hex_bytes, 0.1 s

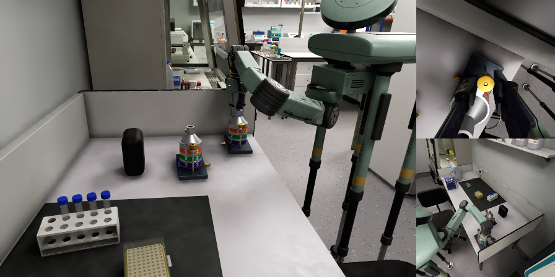R 129 377 1244, 0 100 0, 87 0 49, 25. Base. Camera 1312, 0 38 93, 100 -1 0

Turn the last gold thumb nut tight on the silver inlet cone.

8027F0801800803A6CE35800800800
